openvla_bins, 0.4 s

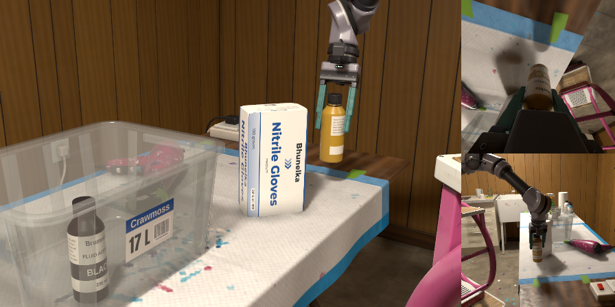R 226 -62 1193, -15 99 -2, 91 13 -39, 51. Camera 442, 0 -95 -30

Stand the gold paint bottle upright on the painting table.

129 163 140 129 126 127 149
